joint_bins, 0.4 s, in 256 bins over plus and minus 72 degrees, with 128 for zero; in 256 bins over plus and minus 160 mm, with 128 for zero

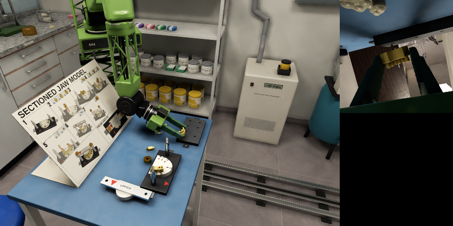R joints -2 64 112 128 62 4, 914 195 897, 55 72 -42, -79 61 0, 44. Torso joints 816. Base. Camera 1601 -105 1513, -77 28 -57, 34 94 -1

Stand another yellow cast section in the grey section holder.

128 128 128 128 128 128 88 128 128 128 128
